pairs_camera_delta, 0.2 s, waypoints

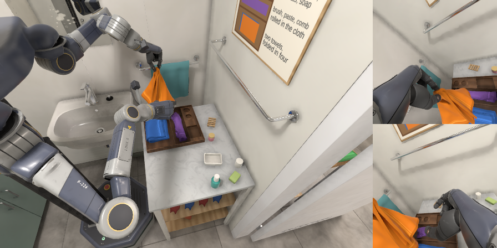R -94 -92 792, -4 -22 98, 100 -5 3, 31, tips 15 15 125, 15 78 125, 7 43 75, -10 40 66, -21 39 59. L -137 -260 815, 5 63 77, -70 57 -42, 0, tips 13 -35 125, 18 -53 126, 7 -45 63, -10 -43 56, -22 -42 51. Base. Camera 850, -1 -67 -74

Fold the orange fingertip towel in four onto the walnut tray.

R: position x=-21 y=-4 z=+5 rotation rx=+0.0 ry=+3.9 rz=+4.3 grip=-4 thumb thumb_x=+0 thumb_y=+3 thumb_z=+0 index index_x=+0 index_y=-2 index_z=+0 middle middle_x=+0 middle_y=+0 middle_z=-1 ring ring_x=+0 ring_y=+0 ring_z=+0 little little_x=+0 little_y=+0 little_z=-1 | L: position x=+0 y=+0 z=+0 thumb thumb_x=+3 thumb_y=-12 thumb_z=-4 index index_x=+1 index_y=+12 index_z=-5 middle middle_x=+0 middle_y=+0 middle_z=+0 ring ring_x=+0 ring_y=+0 ring_z=+0 little little_x=+1 little_y=+0 little_z=+1 | base forward=+0 left=+0 turn_left=+0.0
